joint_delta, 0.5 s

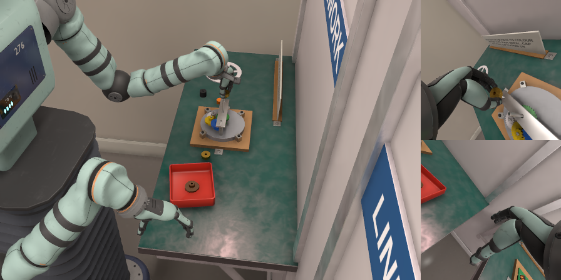R joints 17 14 -22 126 49 -118 58, 408 -115 163, 0 0 -100, 96 26 0, 81, tips 13 -10 103, 18 89 104, 3 90 105. L joints 17 13 14 102 22 -132 110, 421 441 111, 0 0 -100, -12 -99 0, 20, tips 12 -22 104, 21 -55 105, 6 -54 106. Torso joints 334. Base. Camera 614 -592 928, -16 70 -70, 97 23 1

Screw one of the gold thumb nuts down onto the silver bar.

R500500500500501499500500t500500500i500500500m500500500 L492512490492508512509485t502487497i498505499m500508497 B500500500
